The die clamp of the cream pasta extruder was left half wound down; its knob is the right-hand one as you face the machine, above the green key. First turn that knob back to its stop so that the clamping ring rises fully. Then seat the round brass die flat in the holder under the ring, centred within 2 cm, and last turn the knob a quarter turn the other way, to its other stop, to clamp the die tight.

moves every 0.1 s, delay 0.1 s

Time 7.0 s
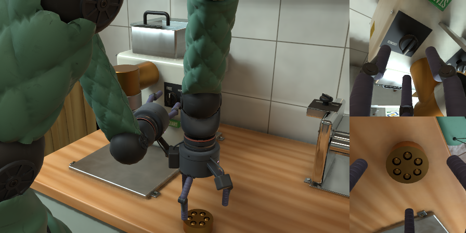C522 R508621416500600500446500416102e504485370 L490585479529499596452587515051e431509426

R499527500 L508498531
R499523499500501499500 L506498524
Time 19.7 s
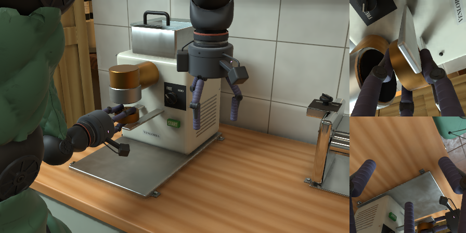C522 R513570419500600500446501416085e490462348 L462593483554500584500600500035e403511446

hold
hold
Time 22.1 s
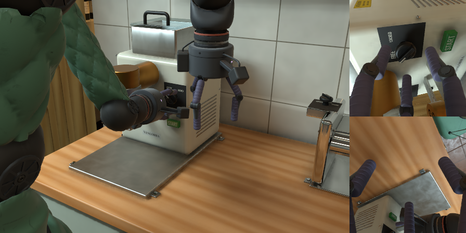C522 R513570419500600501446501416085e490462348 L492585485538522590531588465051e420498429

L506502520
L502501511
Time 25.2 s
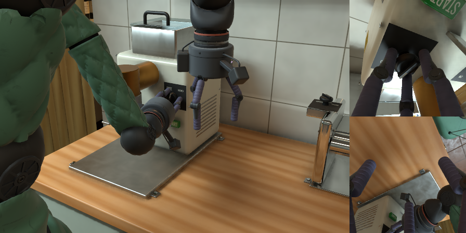C522 R513570419500600500446501416085e490462348 L493586491529496596444580521033e430513433

L500498501514500522500
L500498500513500522500
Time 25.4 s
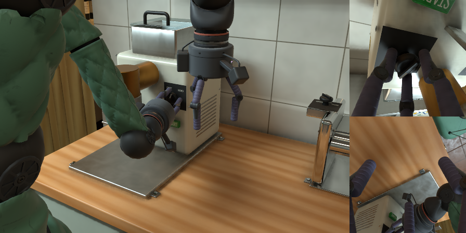C522 R513570419500600501446501416085e490462348 L493586491530492595435571527033e431514434

L500498500513500522500
L500498500513500522500
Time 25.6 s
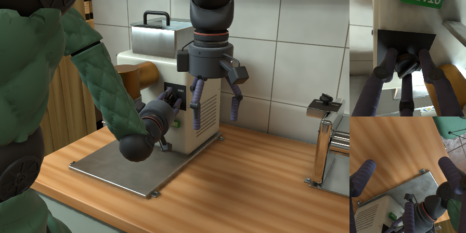C522 R513570419500600501446501416085e490462348 L493586491531488594427561531033e431516434

L500498500513500521500
L500498500511500518500
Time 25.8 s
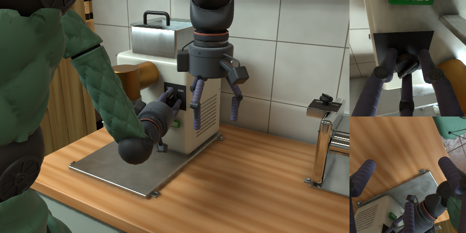C522 R513570419500600500446501416085e490462348 L493586491533485593421550535033e431518435

L500498500508500514500
hold
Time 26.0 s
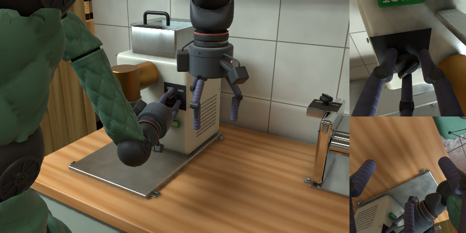C522 R513570419500600500446501416085e490462348 L493586491534482592417539539033e431519436

hold
hold
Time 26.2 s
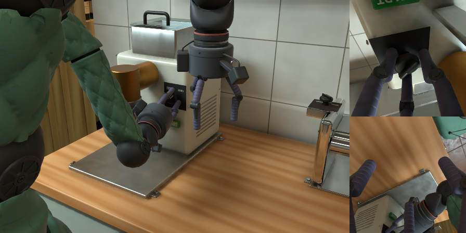C522 R513570419500600500446501416085e490462348 L493586491535481592415536539033e431520437

hold
hold
L500498500501500502522
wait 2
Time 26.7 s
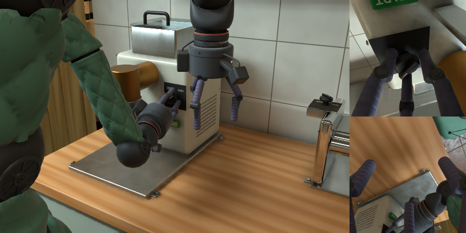C522 R513570419500600500446501416085e490462348 L493586491535481592415536539033e431520437

hold
hold
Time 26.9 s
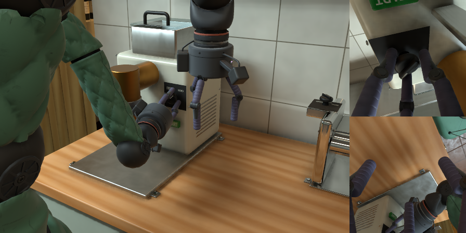C522 R513570419500600500446501416085e490462348 L493586491535481592415535539040e431520437

hold
hold
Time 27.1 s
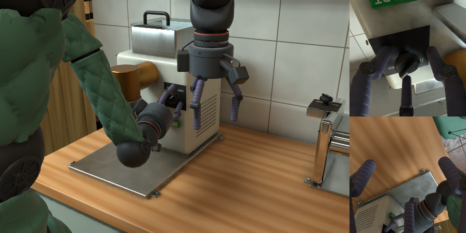C522 R513570419500600500446501416085e490462348 L494586491535481592415534539055e431520437

hold
L496499495
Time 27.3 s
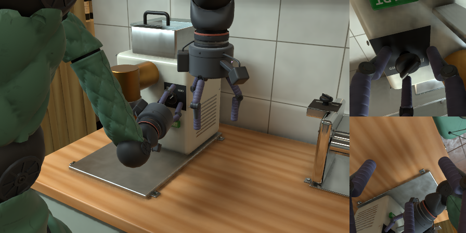C522 R513570419500600500446501416085e490462348 L494586491535481592415534539054e431520437

L493501485
L488503471
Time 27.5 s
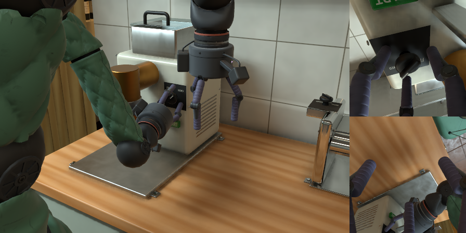C522 R513570419500600500446500416085e490462348 L493586490535481592415534539055e431520437

L483504457
L479505449500500500500
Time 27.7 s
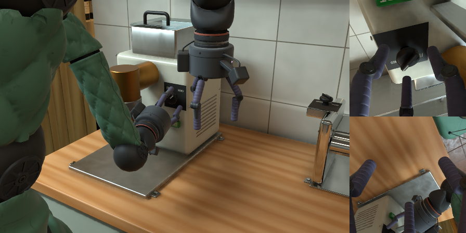C522 R513570419500600500446500416085e490462348 L491587484535482592415534539055e432519434

L478505444
L478505447
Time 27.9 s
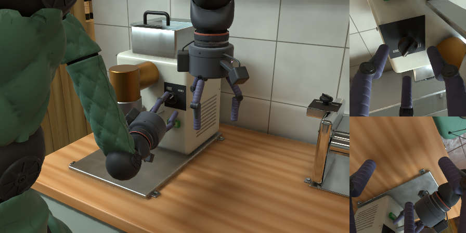C522 R513570419500600500446500416085e490462348 L489588477535482592415534540055e432519432

L481504453
L485503465
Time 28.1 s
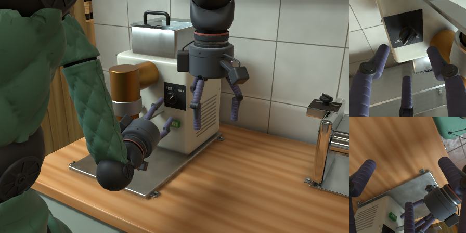C522 R513570419500600500446500416085e490462348 L485589469536482592415534540055e434518428

hold
L495500491
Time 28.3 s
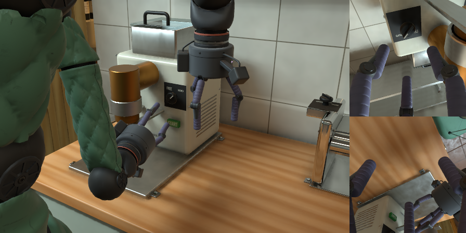C522 R513570419500600500446500416085e490462348 L483589463535482592415534540055e436518423

hold
hold
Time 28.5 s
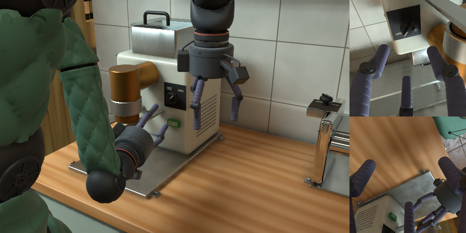C522 R513570419500600500446500416085e490462348 L483590462535482592415534539055e436518422

hold
hold
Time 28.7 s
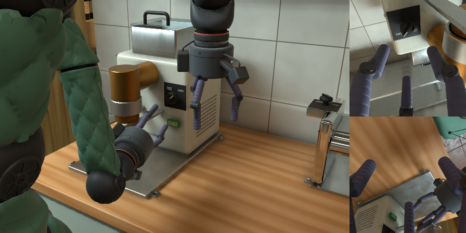C522 R513570419500600500446500416085e490462348 L483590462535482592415534539055e436518422

hold
hold
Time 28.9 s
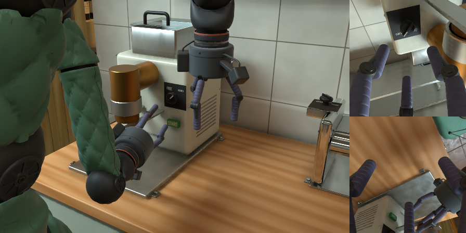C522 R513570419500600500446501416085e490462348 L483590462535481592415534539055e436519422

hold
hold
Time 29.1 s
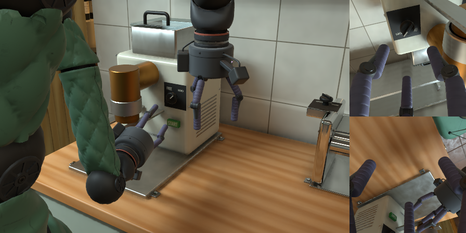C522 R513570419500600500446501416085e490462348 L483590462535482592415534539055e436519422

hold
hold
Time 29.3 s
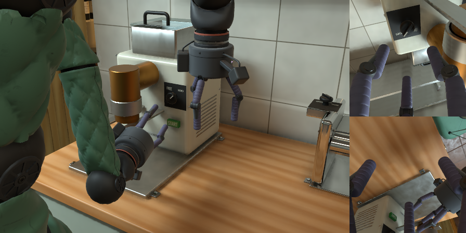C522 R513570419500600500446501416085e490462348 L483590462535482592415534539055e436519422

done
